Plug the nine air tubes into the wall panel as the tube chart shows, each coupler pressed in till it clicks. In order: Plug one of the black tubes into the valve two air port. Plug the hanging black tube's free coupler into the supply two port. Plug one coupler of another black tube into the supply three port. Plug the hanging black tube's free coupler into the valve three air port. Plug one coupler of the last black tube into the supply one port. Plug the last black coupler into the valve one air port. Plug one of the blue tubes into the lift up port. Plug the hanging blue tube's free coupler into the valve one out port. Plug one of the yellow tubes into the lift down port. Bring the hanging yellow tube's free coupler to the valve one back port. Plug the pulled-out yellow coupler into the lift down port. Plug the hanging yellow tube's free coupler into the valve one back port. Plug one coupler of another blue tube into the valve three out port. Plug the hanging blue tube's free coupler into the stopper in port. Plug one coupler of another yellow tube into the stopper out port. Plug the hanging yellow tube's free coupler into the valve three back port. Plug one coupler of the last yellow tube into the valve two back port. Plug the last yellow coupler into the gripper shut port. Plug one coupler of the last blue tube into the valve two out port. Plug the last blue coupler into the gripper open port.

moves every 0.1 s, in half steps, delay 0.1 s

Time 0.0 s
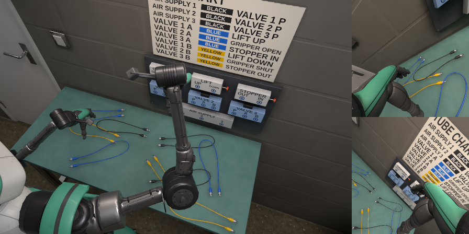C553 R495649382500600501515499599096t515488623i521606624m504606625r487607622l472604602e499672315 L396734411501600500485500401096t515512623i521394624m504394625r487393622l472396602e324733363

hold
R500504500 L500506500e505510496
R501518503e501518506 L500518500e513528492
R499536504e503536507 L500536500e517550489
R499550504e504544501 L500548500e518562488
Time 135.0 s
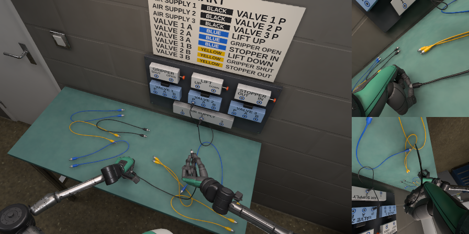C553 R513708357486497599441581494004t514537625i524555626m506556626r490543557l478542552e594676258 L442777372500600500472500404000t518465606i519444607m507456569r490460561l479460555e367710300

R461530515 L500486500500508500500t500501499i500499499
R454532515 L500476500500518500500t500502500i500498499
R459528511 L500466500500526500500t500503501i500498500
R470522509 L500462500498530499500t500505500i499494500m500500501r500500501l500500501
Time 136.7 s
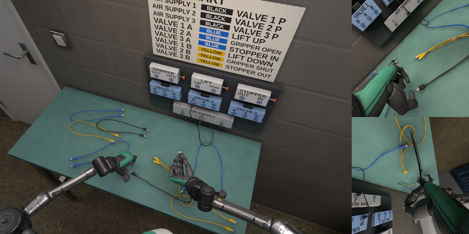C553 R501717362486497599441581494004t514537625i525555626m506556626r490543557l478542552e588680270 L442767373500600500446500416012t518472606i518434607m507456574r491460566l479461559e365709297

L511544490500514500500
L505530496
L501522498
L501516498
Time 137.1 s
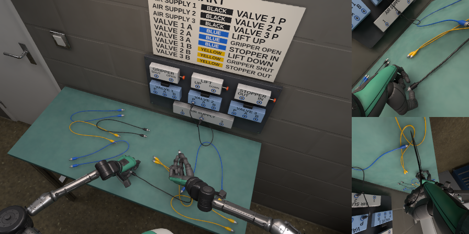C553 R501717362486497599441581494004t514537625i525555626m506556626r490543557l478542552e588681271 L444775371500600500440500420012t518472606i518434607m507456574r491460566l479461559e366710298

L500510500
hold
Lt499500501
Li499499502
Lt500498501i500501502
Lt500495500i500504501
L498504499i500504501
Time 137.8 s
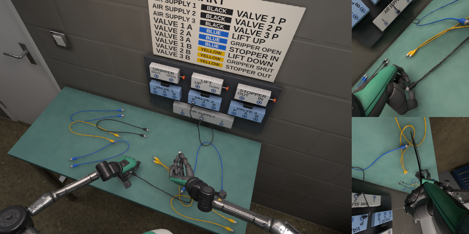C553 R501717362486497599441581494004t514537625i525555626m506556626r490543557l478542552e588681271 L445777371500600500440500420011t517472606i517435607m507456574r491460566l479461559e366710299

Li501505500
Li501504500
Lt500499500i501504500
L498502499t500498500i500504501
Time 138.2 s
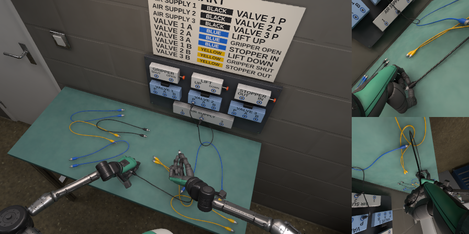C553 R501717362486497599441581494004t514537625i525555626m506556626r490543557l478542552e588681271 L445777371501600500440500420004t518467606i519440607m507456574r491460566l479461559e366710299

Lt500501500i500501500
Lt500497498i500503498m500500498r500499498l500500498
Lt501493496i501506496m500500497r500500497
Lt501492496m500500497l501500497
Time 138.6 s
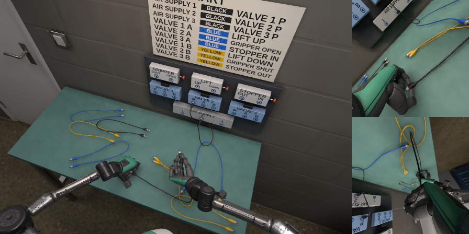C553 R501717362486497599441581494004t514537625i525555626m506556626r490543557l478542552e588681271 L445777371500600500440500420003t517467606i519442607m507456574r491460565l479461559e366710299

R503502502500502500500 L498500499t501492496i501507497m500500497r500500497
R520516513500510500500 L498496499t501492497m500500497r500500497l501499497
R542532527499518502500 L500490500m500500497
R560544539497524501500 L502478501i501508497m500500497r499500497l500500498
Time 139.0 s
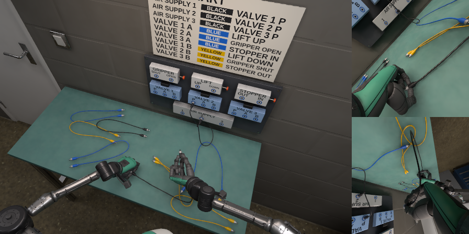C553 R503718363489497599441581496004t514537625i525555626m506556626r490543557l478542552e588682271 L444777371500600500440500420001t518465605i519442606m507456570r491460561l479461556e366710298

R569552545498528499500 L502462501t501492496m500500497l500500498
R572554547500530500500 L500442500m500500497r500499497l500500498
R572554547500530500500t501511497 L502426501500502500500
R572554547498530499500t501512496i498493497m500494497r500500499 L518426502495512504500i502508496m500500497l500499499
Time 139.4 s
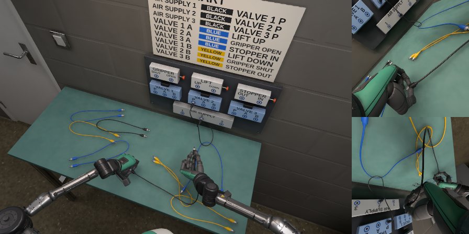C553 R518729372509499600441581506004t514537625i524555626m506556626r490543557l478542552e590690273 L444769371500600500440500420000t518465605i518443607m507456566r490460558l479460553e365709297

R571556549497528501500t502513496l500500499 L536432504490524508500
R570552558499526502500 L546434506487532508500m500499498r499499499l500499499
R566542567500522500500r500501499 L549432506487536508500
R555524581500514500500e470510531 L550430504487536508500
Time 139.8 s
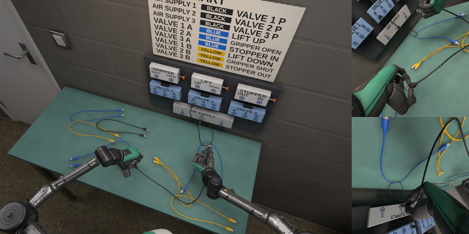C553 R534741383529500596443581517004t515537625i524555626m507556626r490542557l478542551e588698277 L450754371495600495429493430000t518465605i520443607m507456563r490459557l479459552e369708304

R540508588 L548430503487536508500t501492497r500498499l500499499
R530496579 L548428503487534508500
R521498559 L551430502486534510500e568478564
R511496534 L551430502486536510500e575472561
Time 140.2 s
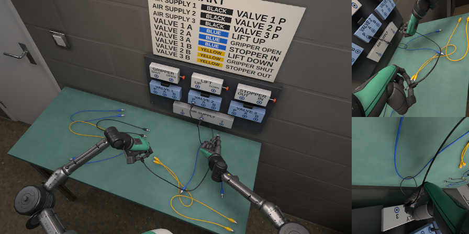C553 R544744399536500593445581521004t515537625i524555626m507556626r490543556l478542551e582699284 L459741372488599489415484450001t518465605i520443608m507455563r490457556l478458551e380706318

L548432503487534508500e576468552
Rt501511496 L542440501490530508500
R498496499t501510497i498494498m499495497l501500500 L533450500493524507500
Rr500499501 L522470500495516504500
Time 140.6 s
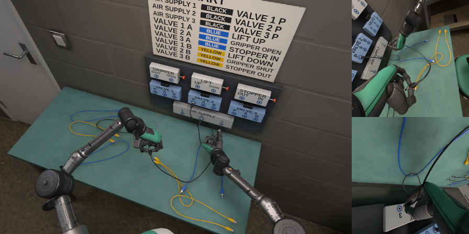C553 R546744405535500594444581521004t515537625i524555626m507556626r490543556l478542551e579699285 L470725372476596484406473477000t518464606i520443608m507455563r490457556l478458550e396700329

Rl501500501 L512484500496508502500
Rm500495498 L504494501
hold
Li501509495
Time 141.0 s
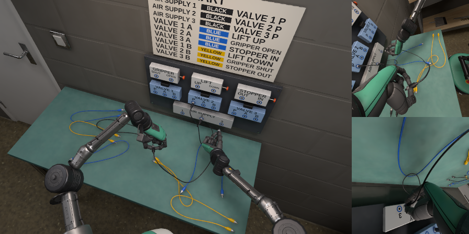C553 R546744405535500594444581521004t514537625i524555626m506556626r490542557l478542552e579699286 L473720372473595483406470486000t518464606i520443608m507455563r490457556l478458550e402698332

hold
hold
hold
hold
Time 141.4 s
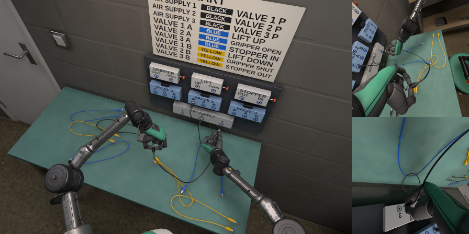C553 R546744405535500594444581521004t514537625i524555626m506556626r490542557l479542552e579699286 L473720372473595483406470485000t518464606i520443608m507455563r490457556l478458550e402698332

hold
L500498500
hold
hold
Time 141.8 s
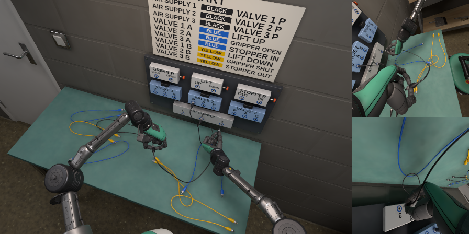C553 R546744405535500594444581521004t514537625i524555626m506556626r490542557l479542552e579699286 L473720373473595483406470485000t518464606i520443608m507455563r490457556l478458550e402698332

hold
hold
R512500518505498496500t501512497
R523502534510498495500t501515495i498492497m500493497
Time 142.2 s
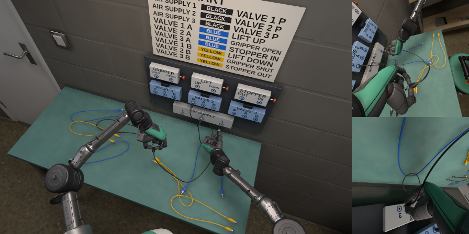C553 R546744405535500594444581521004t514537625i524555626m506556626r490542557l479542552e579699286 L473720373473595483406470485000t518464606i520443608m507455563r490457556l478458550e402698332

R517504533507498497500r500501499l500500499
R504500519t502516494i498490497m499492496
R497498512t501514495i498491497
R498498511
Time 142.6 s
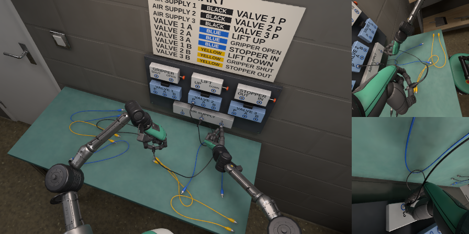C553 R549745411534495594446581523003t514538625i525555626m506557626r490543556l478542551e577702288 L473720373473595483406470485000t518464606i520443608m507455563r490457556l478458550e402698332

R502500511
R503500509t502514496
R505498508t503516495i497491497
Rt503518494i497491496m500491496
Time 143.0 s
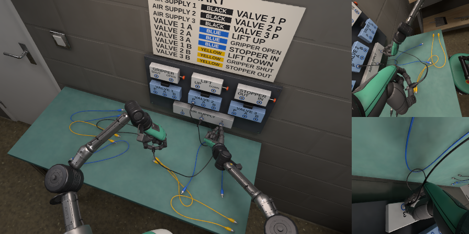C553 R549745413534496594446581523002t514538625i525554626m505556625r490543556l478542551e575702289 L473720372473595483406470485000t518464606i520443608m507455563r490457556l478458550e402698332

Rt503519493i497489496 Lt502493497i501509494
hold
hold
hold
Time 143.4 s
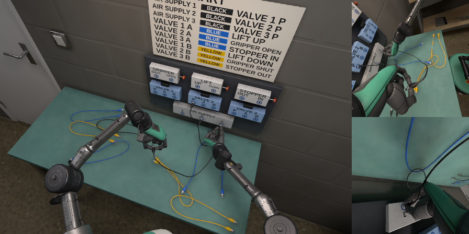C553 R549745413534496594446581523002t514538625i525554626m506556626r490543556l478542551e575702289 L473720372473595483406470485000t519465606i521443608m507455563r490457556l478458550e402698332

R502498501t501510497i498495498m500495498
R501498498t500499500i500501500m500499500
R501498496499500502500m500501500
R500496493496502502500t500499500i500501500m500502500
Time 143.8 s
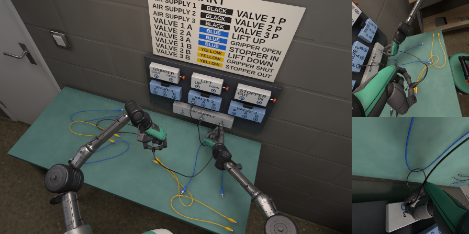C553 R549745413534496594446581523005t514537625i525556626m506557626r490543556l478542551e575702289 L473720373473595483406470485001t519465606i521443607m507455563r490457556l478458550e402698332

R498496489494502501500t500499500i500502500
R494496487494502501500t500498499i499502499m500502499
R497496491t501494499i500507499m500506499r500498503l500499503
R498498496497500501500t501495500i499507499m500505500r500499503
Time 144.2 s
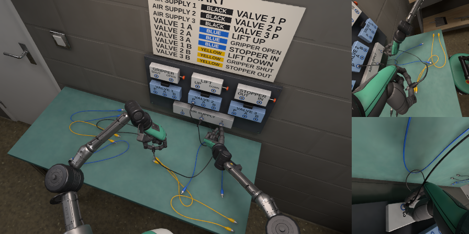C553 R548744411535499594445581521009t514535624i525558626m506559626r490543556l478542551e576700288 L473720373473595483406470485001t519465606i521443607m507455563r490457556l478458550e402698332

Rt501497500i499504500m501502500r500498507l501498506
Ri499500500
Ri500498500r499500503l500500503
Rr500500502l500500502
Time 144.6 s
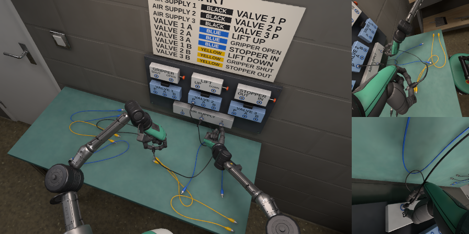C553 R548744410535500594445581520017t515531624i524564626m506563625r490541563l479539557e576699288 L473720373473595483406470485001t519465606i521443607m507455563r490457556l478458550e402698332

R500498500t500504500i500494500m500495500r500499503l500500502
hold
Rt500504500i500494500m500495500
Rt500504500i500494500m500494500
Rt500504500i500494500m500494500
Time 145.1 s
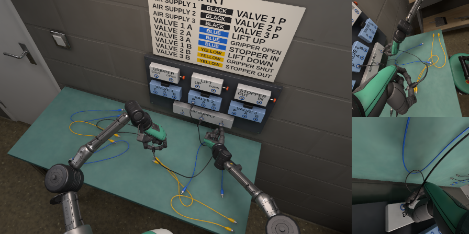C553 R548744411535500594445581520008t515535624i524557626m507558626r490540566l478539559e575699288 L473720373473595483406470485001t519465606i521443607m507455563r490457556l478458550e402698332

Rt500504500i500494499m500494499
Rt500502500i500497499m500499499
Rt501505498i499495498m499497498r500500499
Rt501510497i498494498m499495498r500500497l500500498
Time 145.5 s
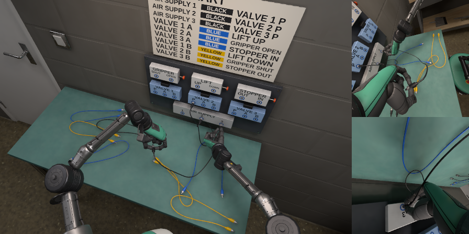C553 R548744410535500594445581520000t515537625i525552626m507553626r490540566l478539559e575699288 L473720373473595483406470485001t519465606i521443607m507455563r490457556l478458550e402698332

Rt501510497l501500497
Ri498494498r500500497
Rm500497499r500500497l501501498
R501498503i498493498r500500497l500500498 Lt502493498i500510493
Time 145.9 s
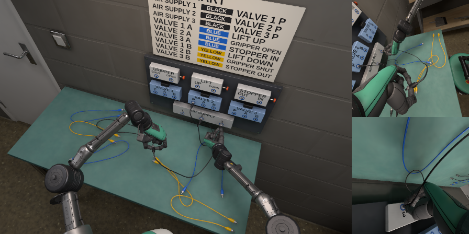C553 R548744410535500594445581520000t515540624i525552626m506550624r490540563l479540557e576699288 L473720373473595483406470485001t519465606i521443607m507455563r490457556l478458550e402698332

R503498507t501509497r500500497l500500498
R505498510t501510496i497492497r500500497l500500498
R506500513t501511496i497492497m500496498l500501498 Lt501492497i502509494
R508500517t501512496i497492497r500501498l500501498
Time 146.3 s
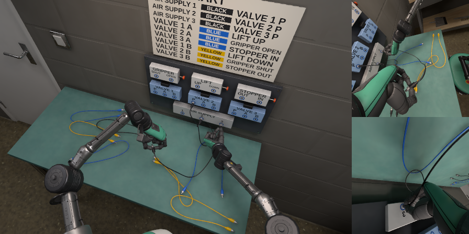C553 R548744411535501594445581520000t515540624i525552626m506549624r490540560l479540554e575699289 L473720372473595483406470485001t520465606i519443607m507455563r490457556l478458550e402698332

R511500519r500501498l500501498
R511500517
hold
Rr499501499l500501499
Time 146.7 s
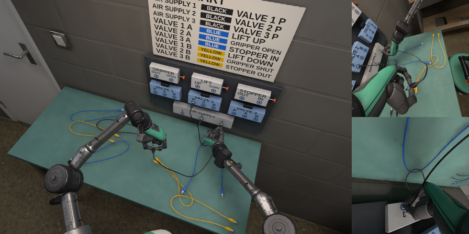C553 R548744412535501594445581520000t515540624i524552626m506548624r490541557l478541552e574699289 L473720372473595483406470485001t519465606i522443607m507455563r490457556l478458550e402698332

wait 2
Rr500502499
hold
R508500510
R505498503
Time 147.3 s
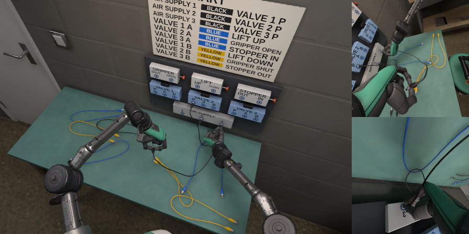C553 R548744412535501594445581520000t515540624i524552626m506548624r490543556l478542551e574699289 L473720372473595483406470485001t519465606i522443607m507455563r490457556l478458550e402698332

R504498498
R503500495
hold
R502498497
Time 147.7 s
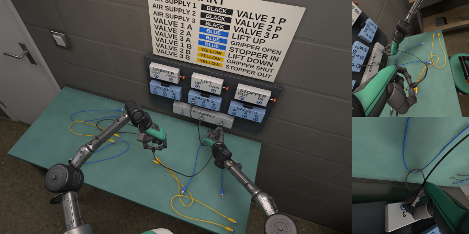C553 R549744412535501594445581520000t515540624i524552626m506549624r490543556l478542551e575699289 L473720373473595483406470485001t519465606i522443607m507455563r490457556l478458550e402698332

hold
hold
hold
hold
Rt501509496i498492497m500498498r500500501l500499501 L523498501
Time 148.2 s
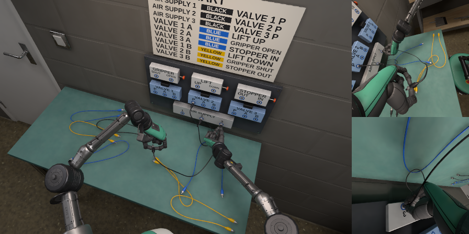C553 R549744412535500594445581520000t515541624i524552626m506549625r490543556l478542551e575699289 L473720373473595483406470485001t519465606i522443607m507455563r490457556l478458550e402698332

R501500496t501499499i500503500m500506500r500499504l501498503 L548496503
R499500494t500488501i500511501m500512501r500497509l501498506 L569496504
R497500491t500482502i500513500m501517502r500499506l501498507 L578496505
R491500477i500517500m500516501r500500503 L579498506
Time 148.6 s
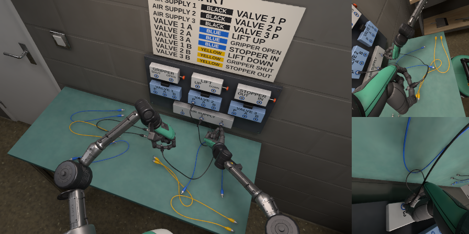C553 R549744411535500594445581520007t515535624i524558627m506556624r490541562l479540555e575699288 L484720373473595483406470485001t519465606i522443607m507455563r490457556l478458550e409697334

R486500462i499509498m500510500r500500502e523492484 L578496505e564484508
R480498446i499504499m500504500r500500502l500500501 L564496504503500499500
R474494433l500500501 L547496502
R463484428500494500500r500500501 L526498500
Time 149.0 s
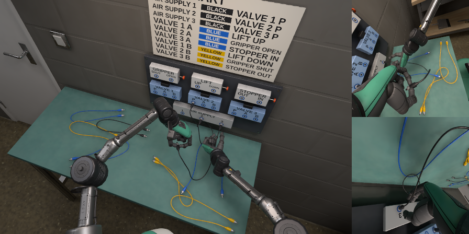C553 R546744404535500594445581520029t515525625i523569625m506569625r490541565l479539559e580698285 L498719375472595483406470485001t519465606i522443607m507455563r490457556l478458550e423694337

R455470430502486501500r500499501
R448462430502482501500
R444458428501480498500
R445458426501478498500e522466467
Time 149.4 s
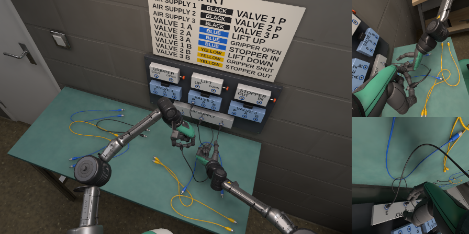C553 R535738387525500597443581515029t515525625i523569625m507569625r490540566l479539560e587695278 L501719375473595484406470485001t519465606i522443607m507455563r490457556l478458550e426694337

R447458425500478500500
R447460425500480500500
R445456426500480500500
R442456428500480500500
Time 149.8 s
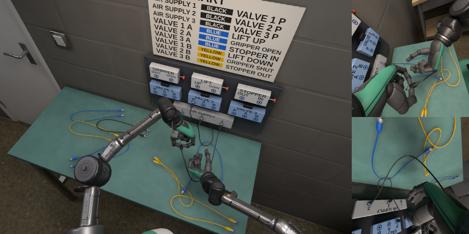C553 R523729371510499599442581507029t515525625i523569625m507569625r490540566l479539560e592689271 L501719375473595484406470485001t519465606i522443607m507455563r490457556l478458550e426694337

R440456435500480500500
R434450455502478501500
R429446477502478501500
R439454494501484498500
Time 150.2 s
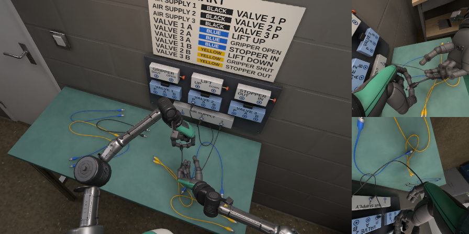C553 R509719359495498600441581499029t515525625i523568625m507569625r490540566l479539560e592683266 L501719375473595484406470485001t519465606i522443607m507455563r490457556l478458550e426694337

R456466502501488498500e476468511
R475480502
R488488500500496500500
R496496499
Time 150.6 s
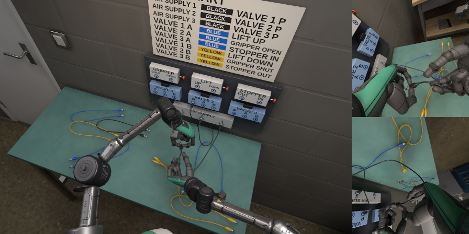C553 R500712359487497599442581495029t515525625i523569625m507569625r490540566l479539560e587677269 L501719375473595484406470485001t519465606i522443607m507455563r490457556l478458550e426694337

hold
hold
Rm499500501
hold
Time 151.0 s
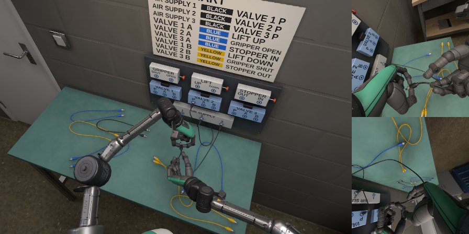C553 R500712360487497599442581494029t515525625i523569625m507569625r490540566l479539560e587676269 L501719375473595484406470485001t519465606i522443607m507455563r490457556l478458550e426694337

hold
hold
Lt503492496i499509494
Rm501500500
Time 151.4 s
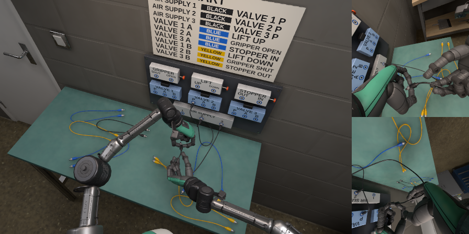C553 R500712360487497599442581494029t515525625i523569625m506569626r490540566l479539560e587676269 L501719375473595484406470485001t519465606i522443607m507455563r490457556l478458550e426694337

R495498511496506499500 L500500500504500501500
R485494533487518498500m501501499 L500500500512500500500
R484496547486518500500 L498498499516500501500
R493502543493510500500 L498498499517500499500
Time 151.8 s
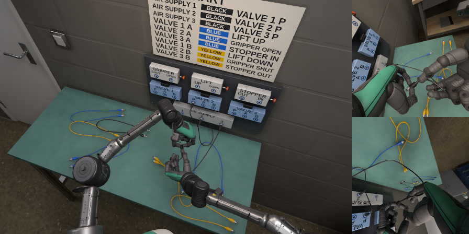C553 R498712364494503600442581494029t515525625i523569625m507569625r490540566l479539560e583674272 L501719375472596489406471484001t521465606i520443607m507455563r490457556l478458550e425694337

R509510530m499500500 L499498497513500502500
R518512516
R519510508
R514508504m500499500
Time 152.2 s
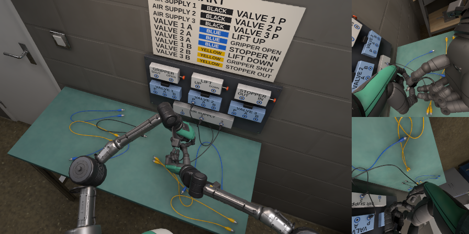C553 R500714370497505600441581494029t515525625i523569625m506569625r490540566l479539560e580675276 L501719375472596496406472481001t521465606i520443607m507455563r490457556l478458550e422693336

R506506502 Lt500492497
hold
hold
L501500498501500498500
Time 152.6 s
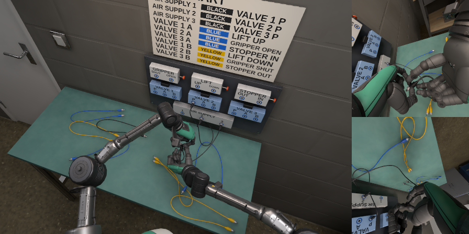C553 R502715371497505600441581494029t515525625i523569625m506569625r490540566l479539560e581676275 L501719375472596496406472481001t521465606i520443607m507455563r490457556l478458550e422693336

hold
Rm501499501
hold
Rt500502500m500498500
Rt500506500i500496501m499494500
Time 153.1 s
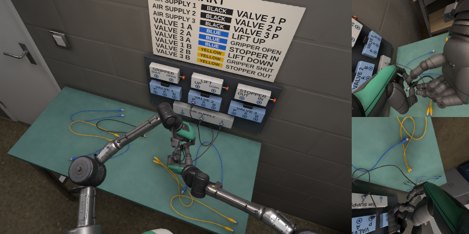C553 R502715371497505600441581494029t515525625i523569625m507568626r490540566l479539560e581676275 L501719375473596497406472481001t521465606i520443607m507455563r490457556l478458550e422694336

Rm499494500
Rt500505500i500495500m500494500
Rt500505500i500493499m500494499
Rt500505500i500493500m500493499
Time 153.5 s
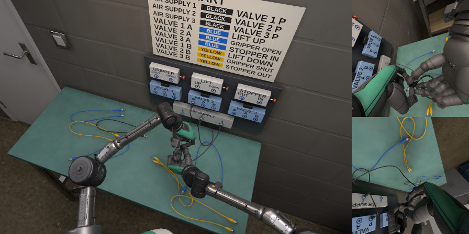C553 R502715371497505600441581494018t515530625i523565626m506563626r490540566l479539560e581676275 L501719375473596497406472481001t521465606i520443607m507455563r490457556l478458550e422694336

Rt500505500m500493499
Rt500505500i500500499m500493499 Lt499493497
Rt499500500i500501499m500493499
Rm500492498
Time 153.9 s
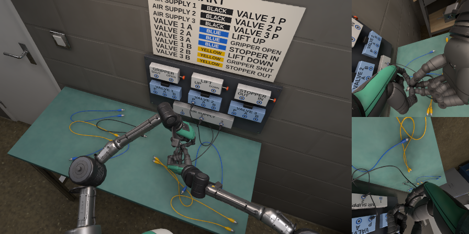C553 R501715370497505600441581494009t515535625i524560626m507559627r490540566l479539560e581676275 L501719375473596497406472481001t520465606i520443607m507455563r490457556l478458550e422694336

Rm500492498
Rm499491498
Rm499491498
Rm499490498
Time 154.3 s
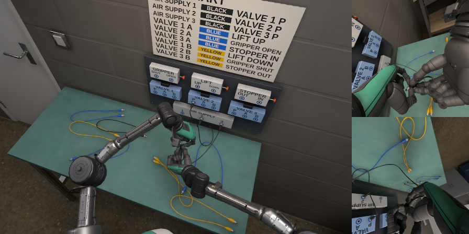C553 R501715370496505600441581494009t515534625i524561625m507556627r490540566l479539560e581676275 L501719375473596497406472481001t519465606i520443607m507455563r490457556l478458550e422693336

Rt501506499i500499500m499494497 L498502499
Rt502513497i499495499m499491495r500501498l500500498
Rt502518494i499492498m498488493r500500497l501500497 Lt501497499i500504497
Rt502515495i499493498r500500497 L498502499500500500500t500500499i500501500
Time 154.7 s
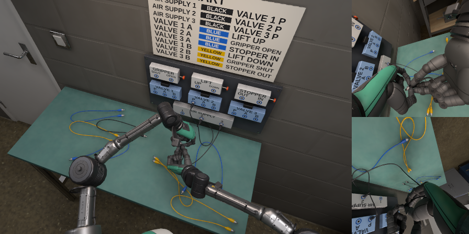C553 R501715370496505600441581494006t515537625i523560625m507556628r490540565l479539559e581676275 L501719375472596497406472481001t519465606i520443607m507455563r490457556l478458550e422693336

Rt502513496r500500497l501501497 Lt500501500i500499500
Rt502511496i499494498m500488494r500500497 Lt500502501i500499500
Rt502509497m500489495r500500497l500500498 Lt500503502i500498500
Rm500490495r500500497l500500498 Lt500505501i500497499
